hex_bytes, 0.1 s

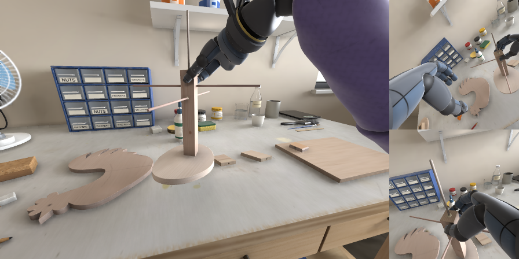R -5 -4 335, -73 65 21, 27 0 96, 23, tips 16 21 105, 26 60 106, 7 60 106. L -169 -151 200, 0 100 0, 22 0 -98, 52, tips 17 -6 106, 26 -74 107, 7 -74 107. Camera 248, 0 33 95, 100 0 0

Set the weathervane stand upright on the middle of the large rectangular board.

76888F737800800800E5B8008008008008008008008008008008008008008008005CB800800800800800800800800800
